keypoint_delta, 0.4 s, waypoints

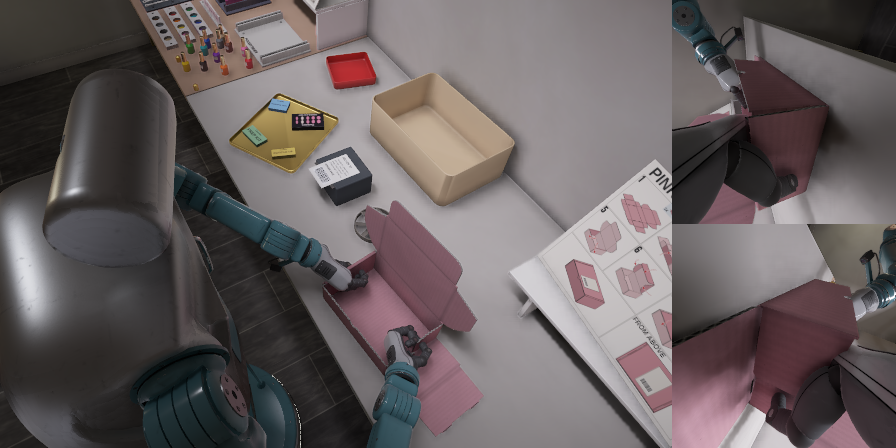R 197 989 403, 75 44 49, -57 6 82, 0, tips 20 35 108, 20 48 107, 6 45 62. L 55 995 567, 55 68 48, -62 -4 78, 4, tips 13 -37 122, 20 -56 123, 4 -57 123. Base. Camera 1030, 1 81 58, 100 -1 0

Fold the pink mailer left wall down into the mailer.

R497507499501491507500491506t501523483i504483485m500499501 L501501500503501497497501504t504482494i500514495m500508497 B500500500
